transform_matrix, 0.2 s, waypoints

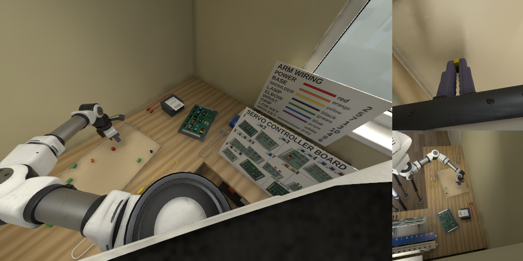R 724 308 61, 0 0 -100, -86 -51 0, 7. Base. Head -15 55. Camera 240 -19 690, 56 -15 -82, -26 -97 0
matrix: 0.510 -0.860 0.001 0.724 -0.860 -0.510 0.000 0.308 0.000 -0.001 -1.000 0.061; gripper: 0.007
base: 0.000 0.000 0.000
head: -0.262 0.959

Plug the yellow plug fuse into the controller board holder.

matrix: 0.540 -0.842 0.001 0.727 -0.842 -0.540 0.000 0.256 0.000 -0.001 -1.000 0.074; gripper: 0.000
